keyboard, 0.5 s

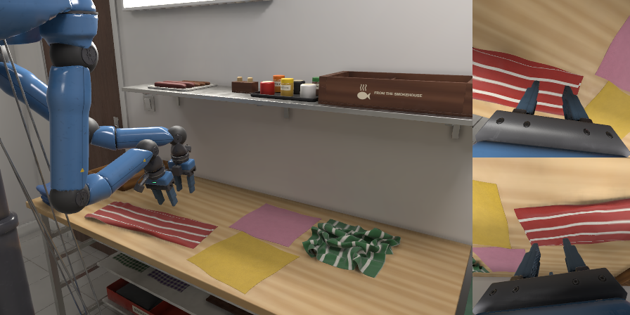R -260 566 1281, 19 94 28, -91 6 40, 46. L -210 570 1409, 8 99 12, 92 -2 -40, 47. Base. Camera 724, -1 30 95, 100 2 0

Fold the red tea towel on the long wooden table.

B 15 -73 0.0
